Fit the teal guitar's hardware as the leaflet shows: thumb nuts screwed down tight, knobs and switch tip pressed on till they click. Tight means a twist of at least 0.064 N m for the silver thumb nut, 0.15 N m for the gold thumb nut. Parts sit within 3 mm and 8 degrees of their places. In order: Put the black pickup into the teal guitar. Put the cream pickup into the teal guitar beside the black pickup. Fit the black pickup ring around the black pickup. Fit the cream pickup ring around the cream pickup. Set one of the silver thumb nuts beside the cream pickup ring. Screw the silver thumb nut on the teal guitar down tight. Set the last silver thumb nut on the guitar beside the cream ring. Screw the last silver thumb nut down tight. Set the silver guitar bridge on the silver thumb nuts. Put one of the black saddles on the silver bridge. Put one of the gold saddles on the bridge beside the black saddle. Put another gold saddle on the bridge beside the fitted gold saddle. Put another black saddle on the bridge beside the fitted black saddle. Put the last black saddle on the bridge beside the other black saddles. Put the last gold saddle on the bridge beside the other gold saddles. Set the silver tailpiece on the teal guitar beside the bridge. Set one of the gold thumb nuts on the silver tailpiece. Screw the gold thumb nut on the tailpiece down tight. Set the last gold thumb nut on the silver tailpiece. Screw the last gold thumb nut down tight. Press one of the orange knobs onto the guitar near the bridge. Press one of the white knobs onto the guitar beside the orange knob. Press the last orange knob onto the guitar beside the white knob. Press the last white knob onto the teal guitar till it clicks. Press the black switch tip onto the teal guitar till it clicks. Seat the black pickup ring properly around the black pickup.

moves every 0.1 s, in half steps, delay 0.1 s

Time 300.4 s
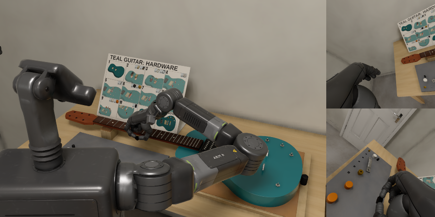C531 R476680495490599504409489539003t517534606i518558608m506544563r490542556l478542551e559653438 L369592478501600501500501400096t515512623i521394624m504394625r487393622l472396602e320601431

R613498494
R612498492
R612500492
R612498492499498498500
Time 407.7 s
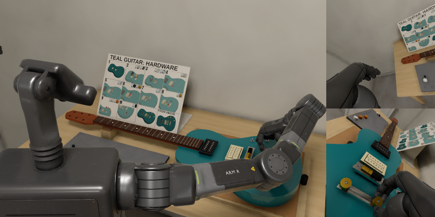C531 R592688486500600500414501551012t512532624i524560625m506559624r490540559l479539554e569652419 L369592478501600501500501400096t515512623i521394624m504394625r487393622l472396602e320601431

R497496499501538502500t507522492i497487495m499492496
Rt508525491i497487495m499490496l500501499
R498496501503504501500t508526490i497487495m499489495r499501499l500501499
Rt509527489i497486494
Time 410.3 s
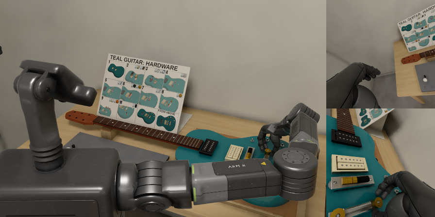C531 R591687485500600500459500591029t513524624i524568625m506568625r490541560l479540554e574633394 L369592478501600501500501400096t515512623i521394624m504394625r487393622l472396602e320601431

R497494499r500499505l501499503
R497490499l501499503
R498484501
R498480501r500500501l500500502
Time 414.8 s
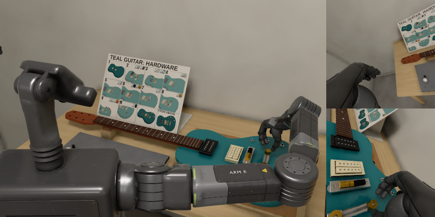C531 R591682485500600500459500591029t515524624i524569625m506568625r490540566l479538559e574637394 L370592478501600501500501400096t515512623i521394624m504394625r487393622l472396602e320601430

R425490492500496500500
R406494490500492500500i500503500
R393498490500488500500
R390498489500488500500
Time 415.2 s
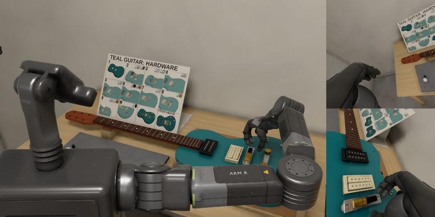C531 R575680484501600500456500590035t514522624i524572625m506572625r490540566l479538559e574635389 L369592478501600501500501400096t515512623i521394624m504394625r487393622l472396602e320601430

R386498489501486502500
R386498489501486502500
R384500490500486500500
R384498490500486500500
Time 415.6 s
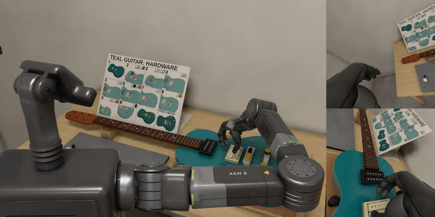C531 R553680482500600500448500585036t514522624i524572625m506572625r490540566l479538559e574633386 L369592478501600501500501400096t515512623i521394624m504394625r487393622l472396602e320600430

R386498489498486501500
R388498490499486503500
R386498491501486502500
R386498491500486500500
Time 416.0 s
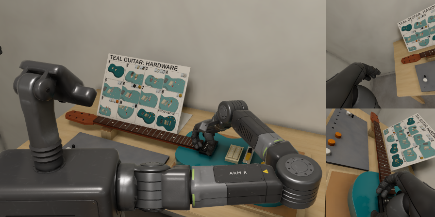C531 R530680480500600500440500580036t514522624i524572625m506572625r490540566l479538559e574634389 L369592478501600501500501400096t515512623i521394624m504394625r487393622l472396602e320600430

R386498489500486500500
R386500489500486500500
R387500488500486500500
R386498489500486500500e484538586
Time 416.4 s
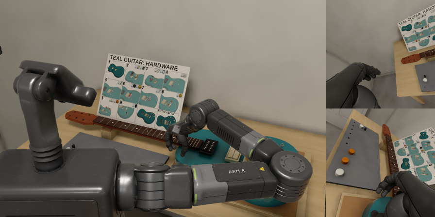C531 R507681478501600500432500573036t514522624i524572625m506572625r490540566l479538559e574641400 L369592478501600501500501400096t515512623i521394624m504394625r487393622l472396602e320600430

R386498491500486500500
R386498491500486500500
R387504488500486500500
R392510488501488502500
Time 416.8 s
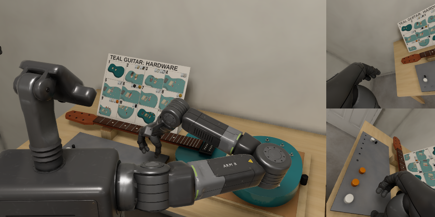C531 R484681476501600500425501566036t514522624i524572625m506572625r490540566l479538559e569649420 L369592478501600501500501400096t515512623i521394624m504394625r487393622l472396602e320600430

R411532490501492502500
R434554492
R463562493
R485560496
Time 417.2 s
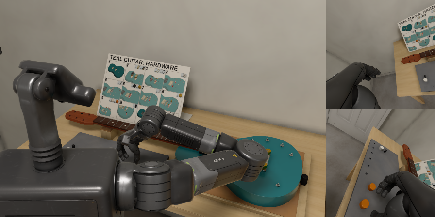C531 R468687474501600500422500563036t514522624i524572625m506572625r490540566l479539559e559658436 L369592478501600501500501400096t515512623i521394624m504394625r487393622l472396602e320600430

R499550498
R502538499
R502518499
hold
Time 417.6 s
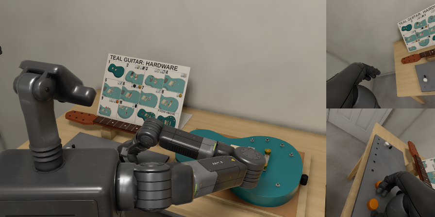C531 R466698474500600500422500563036t514522624i524572625m506572625r490540566l479539559e558663435 L369592478501600501500501400096t515512623i521394624m504394625r487393622l472396602e320600430

hold
R499498498
hold
R499500498
R501504497
R501508497
R502514499
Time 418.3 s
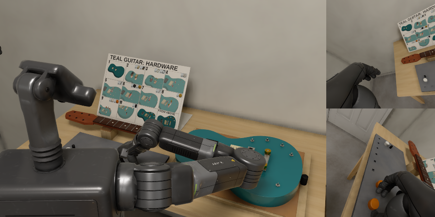C531 R466699474500600500422500563036t514522624i524572625m506572625r490540566l479539559e558663434 L369592478501600501500501400096t515512623i521394624m504394625r487393622l472396602e320600430

R500518500
R500516500
R500510500
hold
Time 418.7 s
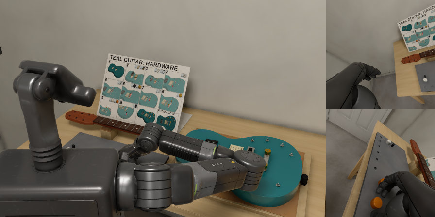C531 R466702474500600500422500563036t514522624i524572625m506572625r490540566l479539559e558665433 L369592478501600501500501400096t515512623i521394624m504394625r487393622l472396602e320601430

hold
hold
R501500497t501505500i500495500m500494500
Rt501511500i500490500m500489500
Rt500511500i500489500m500488500
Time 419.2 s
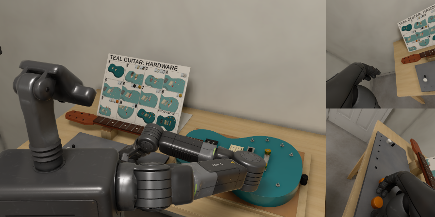C531 R466703474500600500422500563034t515523624i524571625m506571625r490540566l479539559e558665433 L369592478501600501500501400096t515512623i521394624m504394625r487393622l472396602e320600430

Rt500510500i500490500m500494499
Rt500499500i499500500m500499499
R500498500t501505498i499499499m500497498r500500499l500501500
Rt501511496i499497498m500494497r500500497l501501498
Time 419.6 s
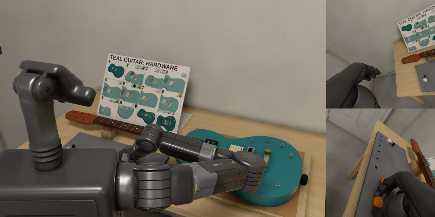C531 R466703474500600500422500563019t515529625i524562626m506563626r490540566l479539559e558665433 L369592478501600501500501400096t515512623i521394624m504394625r487393622l472396602e320600430

Rt501515495i499494498m499493497
Rt501513496r500500497l501500497
Ri499494498m499492497r500500497
R501496497m500492498l500500498
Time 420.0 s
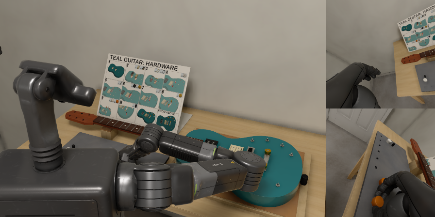C531 R466703474500600500422500563017t516531624i523563625m506563625r490540563l479539557e558665433 L369592478501600501500501400096t515512623i521394624m504394625r487393622l472396602e320601430

R501490497r500500497l500500498
R500486500
R500482500r500501497l500501498
R500478500
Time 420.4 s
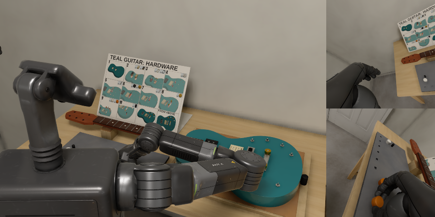C531 R466702474500600500422500563017t516530624i523563625m506562626r490540560l479539554e558665433 L369592478501600501500501400096t515512623i521394624m504394625r487393622l472396602e320600430

R501474497
R501478497t500513497r499501498l500501498
hold
R500494500
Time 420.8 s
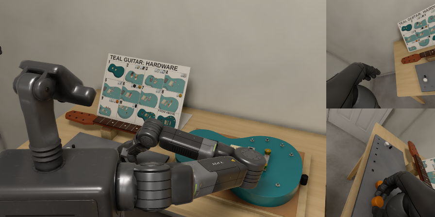C531 R466697474500600500422500563017t516530624i523563625m506562626r490541557l479541552e558663434 L369592478501600501500501400096t515512623i521394624m504394625r487393622l472396602e320600430

Rm500493497r500501499l500501499
hold
hold
hold
R501500497
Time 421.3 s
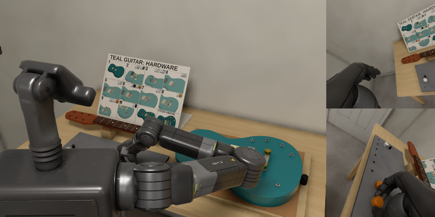C531 R466697474500600500422500563017t515530624i523563625m506562626r490543556l478542551e558663435 L369592478501600501500501400096t515512623i521394624m504394625r487393622l472396602e320601430

hold
R502500499
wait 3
R501476497e501482506
R504450498500502500500
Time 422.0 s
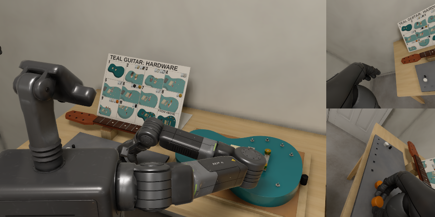C531 R466697474500600500422500563017t515530624i523563625m506562626r490543556l478542551e558663434 L369592478501600501500501400096t515512623i521394624m504394625r487393622l472396602e320600430

R515428504500508500500
R531422509499514498500
R562436517499520498500
R587460524500524500500
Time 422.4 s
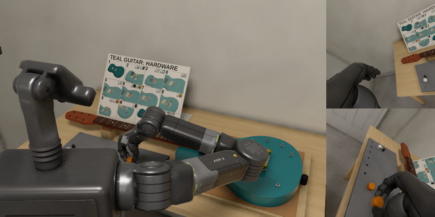C531 R469685475501600500425500567017t515530624i523563625m506562626r490543556l478542551e560656435 L369592478501600501500501400096t515512623i521394624m504394625r487393622l472396602e320600430

R603482528500528500500
R608492530499528498500
R608498530499526498500
R606500530499526498500
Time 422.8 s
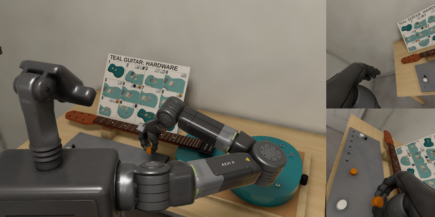C531 R489680480501600500439501579017t515530624i523563625m506562626r490543556l478542551e568650422 L369592478501600501500501400096t515512623i521394624m504394625r487393622l472396602e320600430

R604498531501528497500
R606498530501528497500
R609498531501526497500
R607498532501526497500t499513496r500501500
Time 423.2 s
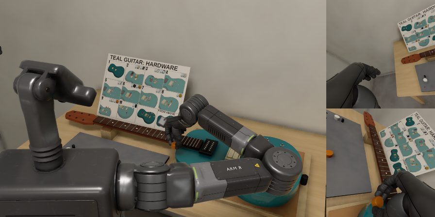C531 R510680487502600499455502589017t515530624i523563625m506562626r490543556l478542551e573645409 L369592478501600501500501400096t515512623i521394624m504394625r487393622l472396602e320600430

R604498531499528498500
R606498530500528500500
R606498530502528499500
R606498530501526497500
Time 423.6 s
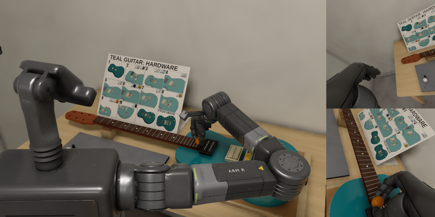C531 R530680492502600498471502596017t514531624i523563625m506563626r490543556l478542551e574642402 L369592478501600501500501400096t515512623i521394624m504394625r487393622l472396602e320600430

R604498531501526497500
R604498531501526497500
R604498531501528497500
R602498530501526497500
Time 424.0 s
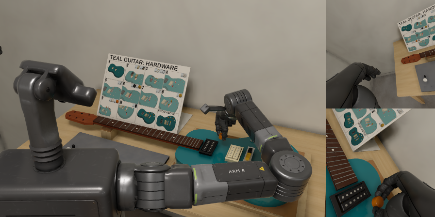C531 R552680499503600498489502599017t514531624i523563625m506563626r490543556l478542551e574641401 L369592478501600501500501400096t515512623i521394624m504394625r487393622l472396602e320600430

R596498529501516497500
R587500524t502513496
R573508522e496504524
R557514517
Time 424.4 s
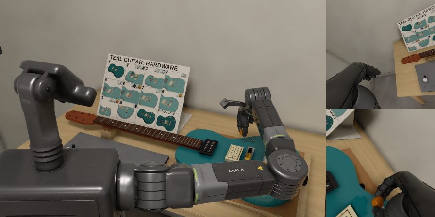C531 R575680506503600498503502600017t514531624i523563625m506563626r490543556l478542551e573644406 L369592478501600501500501400096t515512623i521394624m504394625r487393622l472396602e320600430

R534520510
R515524504
R503516501
R497504499
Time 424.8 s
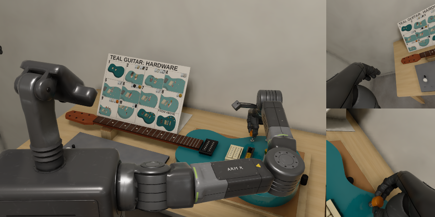C531 R583685508504600498503502600017t515531624i523563625m506563626r490543556l478542551e573644408 L370592478501600501500501400096t515512623i521394624m504394625r487393622l472396602e320601430

hold
hold
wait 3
R497496499
hold
